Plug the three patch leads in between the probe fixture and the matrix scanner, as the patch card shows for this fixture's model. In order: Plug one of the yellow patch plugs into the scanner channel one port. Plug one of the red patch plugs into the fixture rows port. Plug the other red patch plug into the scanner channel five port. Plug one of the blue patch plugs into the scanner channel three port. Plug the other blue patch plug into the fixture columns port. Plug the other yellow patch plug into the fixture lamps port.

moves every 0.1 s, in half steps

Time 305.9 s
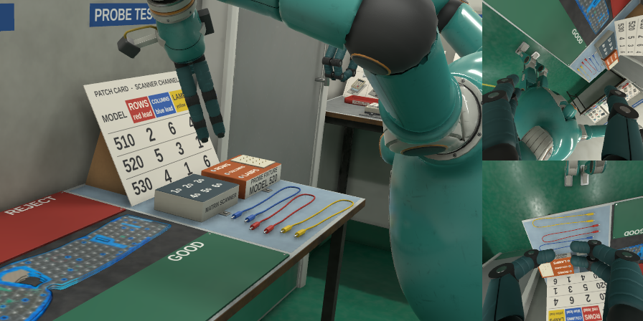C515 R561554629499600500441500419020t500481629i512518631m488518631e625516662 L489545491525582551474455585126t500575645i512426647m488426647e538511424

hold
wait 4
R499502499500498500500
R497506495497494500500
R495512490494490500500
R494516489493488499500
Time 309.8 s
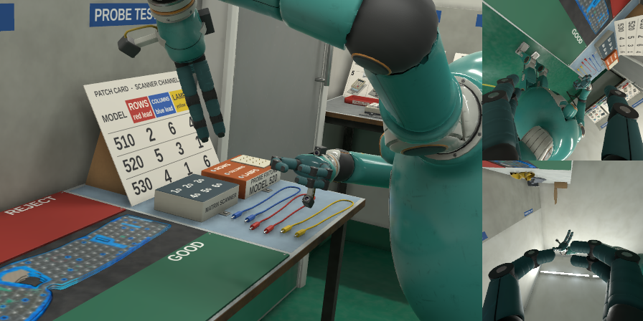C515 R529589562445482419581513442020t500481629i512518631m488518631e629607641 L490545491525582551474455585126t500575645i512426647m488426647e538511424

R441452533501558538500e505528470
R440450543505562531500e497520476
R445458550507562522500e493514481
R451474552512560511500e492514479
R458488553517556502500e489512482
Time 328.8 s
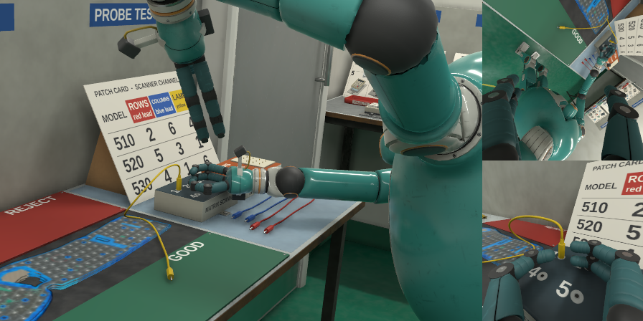C515 R480616625400503496496492600020t500481630i512518630m488518631e613610630 L489545492525582551474455585126t500575645i512426647m488426647e538511424

R528448501505504497500
R523438499522512487500
R518440498542524473500e487438560
R518448495553530467500e463434548
R519458493555532466500e449446524
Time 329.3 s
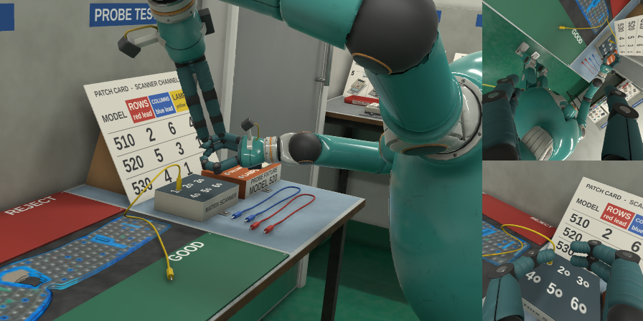C515 R486600624404520519509459591021t500481630i512518630m488518631e612599643 L490545491525582551474455585126t500575645i512426647m488426647e538511423

R521468489554530463500e437454508
R523470486554528460500e429456496
R525476484551522452500e426450490
R524482482542514444500e426444487
R523488480539510438500e425440479
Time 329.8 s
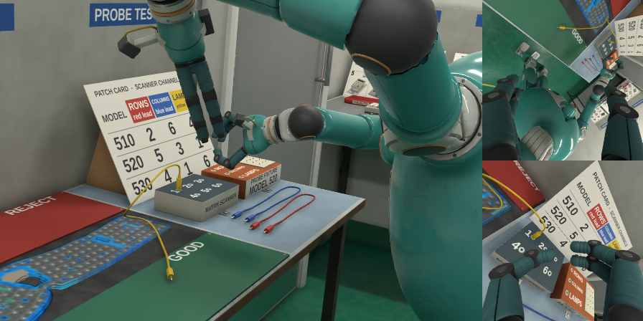C515 R494594620424541550497420560021t500481630i512518630m488518631e594585642 L489545492525582551474455585126t500575645i512426647m488426647e538511424

R521494479540508437500e426444469
R521496479535496437500e442448475
R523500480526482438500e461454490
R522500482520474438500e473452497
R522502485519470437500
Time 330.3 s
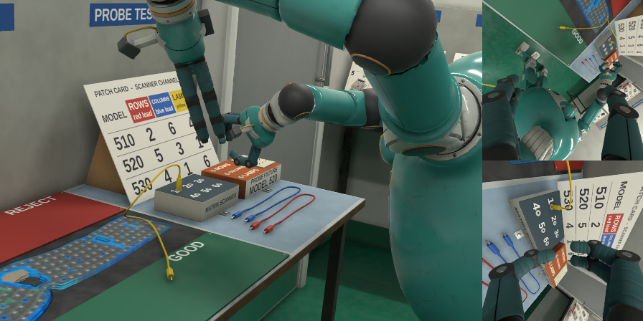C515 R500594615447562558443423531021t500481630i512518630m488518631e580571638 L490545492525582551474455585126t500575645i512426647m488426647e538511424

R520500483518462441500
R522502482514456445500
R522502485511450451500
R523502486509444457500
R523502486507442458500
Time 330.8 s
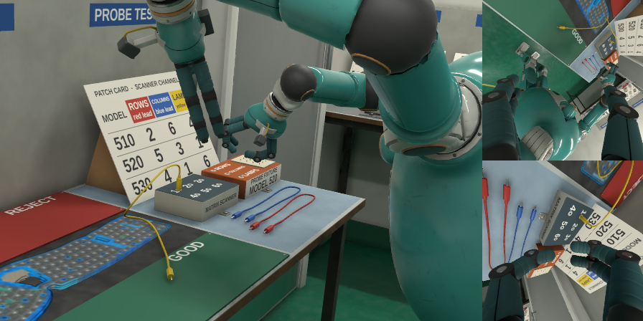C515 R507595610456578545410458485021t500481630i512518630m488518631e580561641 L489546492525582551474455585126t500575645i512426647m488426647e538511424

R522502485507442458500
R520502483508440461500
R522502485506436466500
R523504486505434470500
R523506486505434473500e521478521
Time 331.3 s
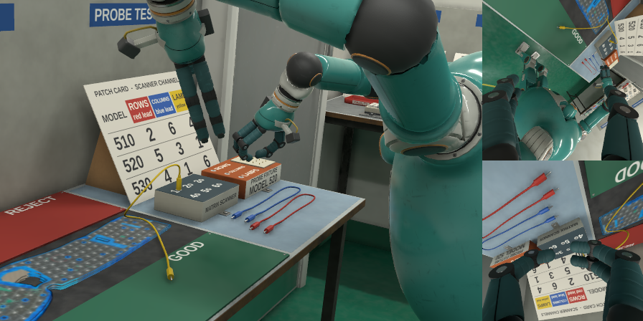C515 R513596606462589526428489432021t500481630i512518630m488518631e583555646 L489545492525582551474455585126t500575645i512426647m488426647e538511424

R523508483506432476500e518478519
R523508483506430476500
R522512485506432476500
R520512486504432477500
R519518488504430477500
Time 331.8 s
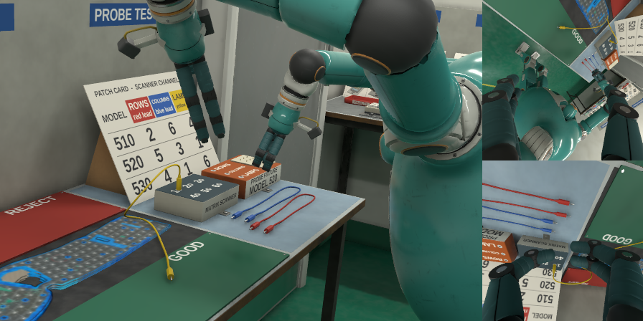C515 R520599601471595509484505401021t500481630i512518630m488518631e587551650 L489546492525582551474455585126t500575645i512426647m488426647e538511424

R519522488504430480500
R516526488503430484500
R515530489502430486500
R512534492503428484500
R509536492503428484500
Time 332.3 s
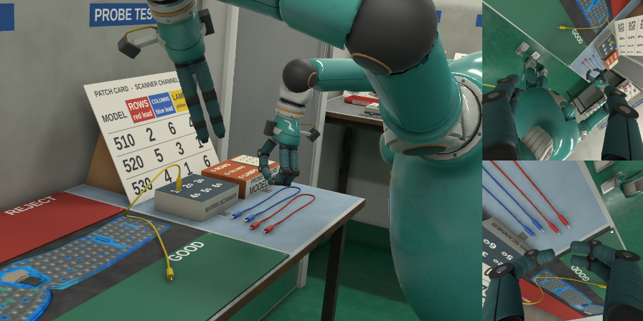C515 R524607598484599497551506414021t500481630i512518630m488518631e588553650 L490545492525582551474455585126t500575645i512426647m488426647e538511424

R505542494502428486500
R503546497502430486500
R501544499502438489500
R501538499502452491500
R500532500502470494500
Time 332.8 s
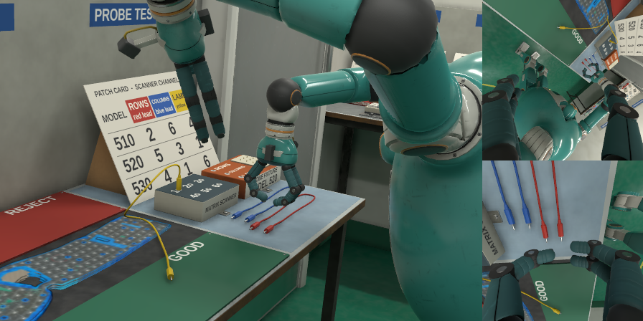C515 R525619597497600495589500454021t500481630i512518630m488518631e585557647 L489546492525582551474455585126t500575645i512426647m488426647e538511424

R500524500
R500514500
R500506500
hold
hold
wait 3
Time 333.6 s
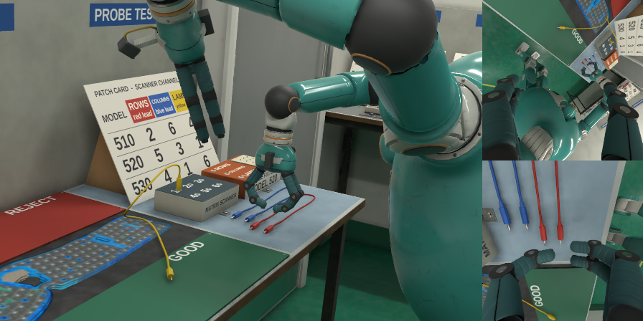C515 R525622597497600495590500456021t500481630i512518630m488518631e585559646 L489546492525582551474455585126t500575645i512426647m488426647e538511424

R503512505502500504500
R508526512503500508500
R508534515503500511500
R508536512505500512500
R506532511503500508500
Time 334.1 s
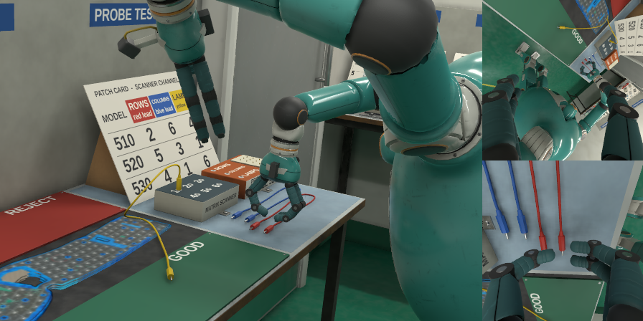C515 R526629600490599498589508456021t500481630i512518630m488518631e589562649 L489546492525582551474455585126t500575645i512426647m488426647e538511424

R503526505502500504500
R501522501
R500518500
R499514501
R500512500
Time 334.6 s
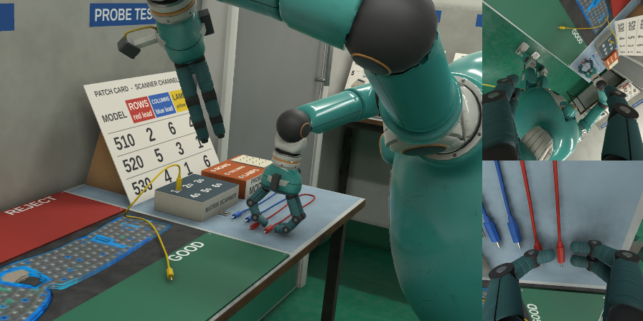C515 R527634601488599499589510456021t500481630i512518630m488518631e590565649 L489546492525582551474455585126t500575645i512426647m488426647e538511424

R503506497497500497500
R505502497497500495500
R507502498497500495500
R508504497497500495500
R510506495495500490500
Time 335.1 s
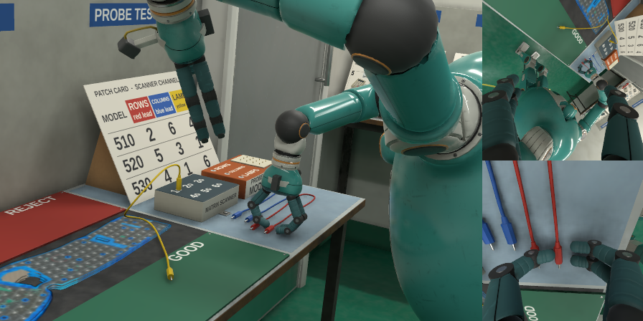C515 R528635600491600497590507456020t500481630i512518630m488518631e590566649 L489546491525582551474455585126t500575645i512426647m488426647e538511424

R512506495495500488500t500500499
R512508495497500489500
R510510495
R507508498t500499501
R504506501
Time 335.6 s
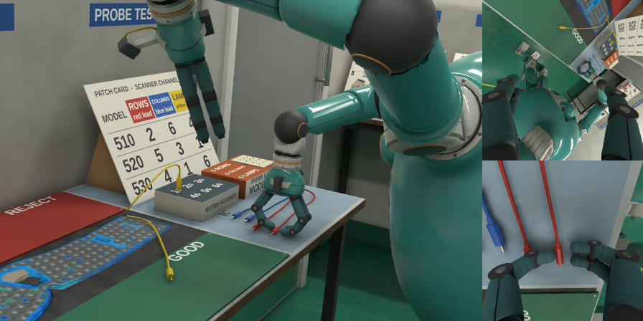C515 R530635599496600495590501456020t500482628i512518630m488518631e590566649 L490546491526582551474455585126t500575645i512426647m488426647e538511424

Rt500499502
hold
R500502500
hold
hold
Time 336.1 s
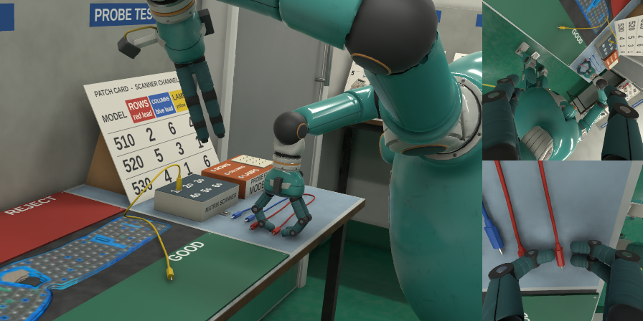C515 R531636599497600495590500456021t500481630i512518630m488518631e590566648 L489545492525582551474455585126t500575645i512426647m488426647e538511424

hold
hold
Rt500505500i500496500m500495500
hold
Ri500496500m500495500
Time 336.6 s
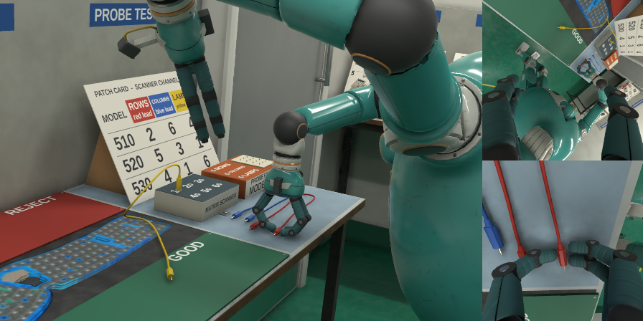C515 R531636599497600494590500456013t500485629i512515630m488514631e590566648 L489546491525582551474455585126t500575645i512426647m488426647e538511424

Rt500503500i500496500m500495500
Rt500503500i500496500m500495500
Rt500498500i500496500m500499500
Ri500495501m500501500
Rt500501499i500499500m500498499
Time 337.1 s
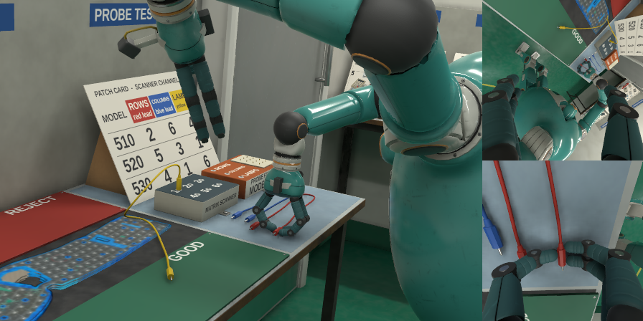C515 R531636599498600494590500456010t500484630i512510631m488512631e590566648 L490546491525582551474455585126t500575645i512426647m488426647e538511424

Rt500506498i500499499m500495498
Rt500510495i500497497m500492496
R500484500500498500500t500509495i500495497e497484503
R500458500503498500500t500508496i500494497m500493497
R497426500513494501500t500506497
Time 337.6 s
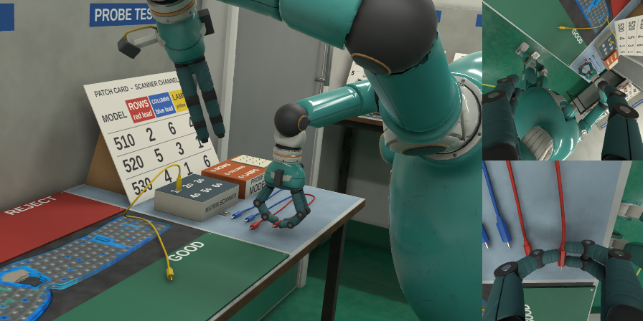C515 R531629599498600497590501457005t500488629i512510630m488510630e589563649 L489545492525582551474455585126t500575645i512426647m488426647e538511424

R497398500524488500500
R491384510536482502500t500507496m500493497
R483386525544478502500t500508496i500493497
R473402546549474499500m500492496
R461422567554472500500
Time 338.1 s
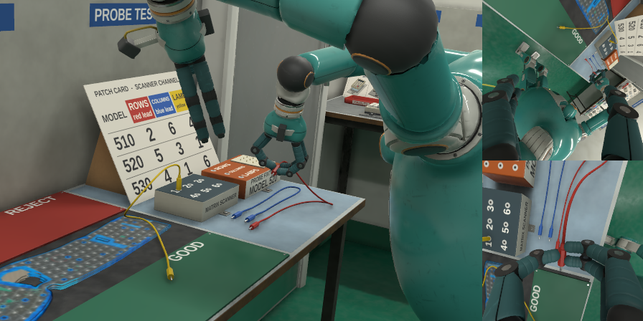C515 R526600607493594534597515480005t500488629i512510630m488509630e580542644 L489546491525582551474455585126t500575645i512426647m488426647e538511424

R452448584557472502500t500509495
R447472592560472502500
R444488600561470501500
R444496602562468502500e491484486
R444502602561468503500
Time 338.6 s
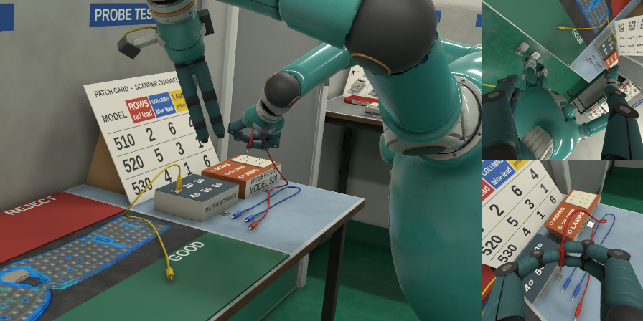C515 R510593635475561575597518518005t500488629i512510631m488509630e576533639 L489546491525582551474455585126t500575645i512426647m488426647e538511424

R444504602560468502500
R445506604555470501500
R444506605554470502500
R446524599548472503500
R454554588544476502500
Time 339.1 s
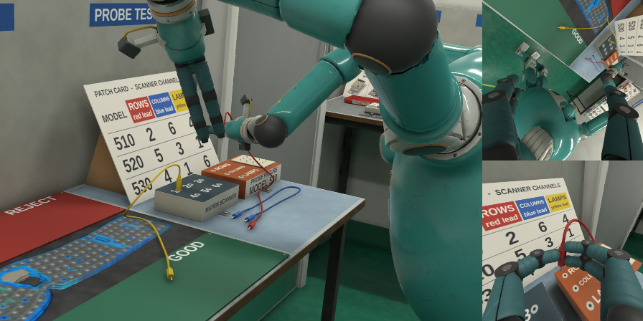C515 R495595663453518587588502547005t500488629i512510631m488509630e575538638 L490545491525582551474455585126t500575645i512426647m488426647e538511424

R468572563534480501500
R485576529521486500500
R496562507510492501500
R500542500
R500522500500498500500
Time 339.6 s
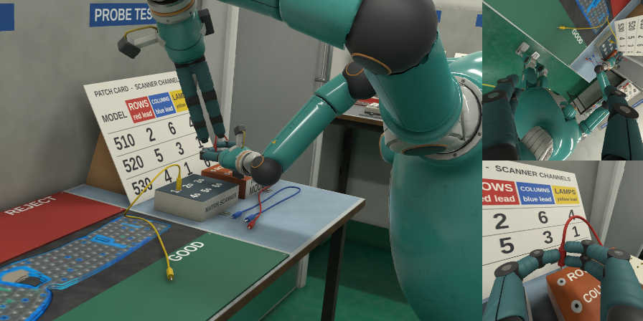C515 R491610670446505584584495554005t500488629i512510631m488509630e573554635 L489545491525582551474455585126t500575645i512426647m488426647e538511424

hold
R503506500
hold
hold
hold
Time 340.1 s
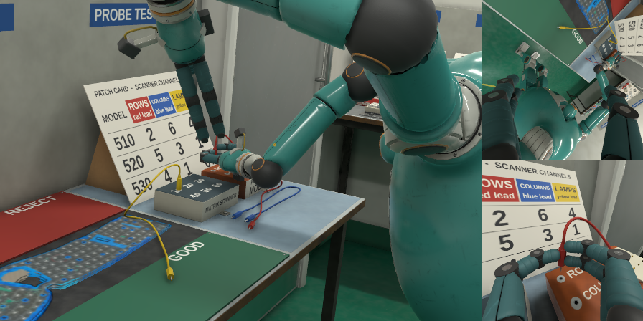C515 R491611669446505584584495554005t500488629i512510631m488509630e573555635 L489546491525582551474455585126t500575645i512426647m488426647e538511424

hold
hold
hold
hold
hold
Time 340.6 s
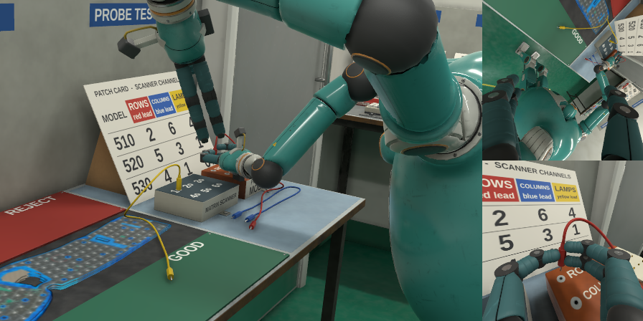C515 R491611669446505584584495554005t500488629i512510631m488509630e573555635 L489546492525582551474455585126t500575645i512426647m488426647e538511424

hold
hold
hold
hold
hold
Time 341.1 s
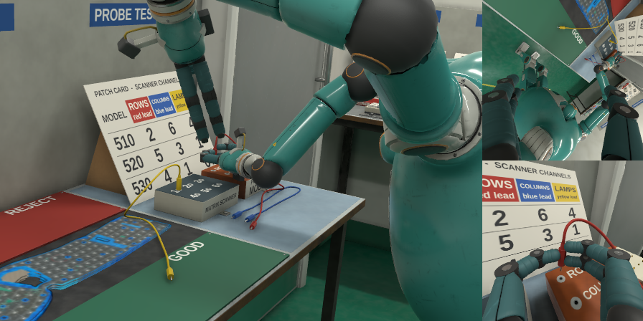C515 R491611669446505584584495554005t500488629i512510631m488509630e573555635 L489546492525582551474455585126t500575645i512426647m488426647e538511424

R499504499501500499500
R500508497504500496500t500512492i500490494m500489494
R501512496507500493500t500513492i500489494m500488494
R500514494507500493500
R498516496504500496500
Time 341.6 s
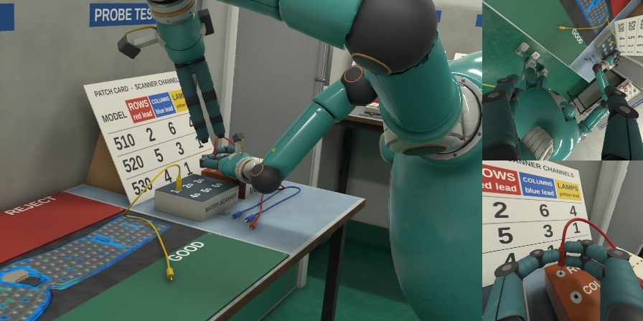C515 R491614668446504584584489554004t500488629i512510631m488509631e572557633 L489546492525582551474455585126t500575645i512426647m488426647e538511424

R499518499
R500514500
R501510499
R500508500
hold
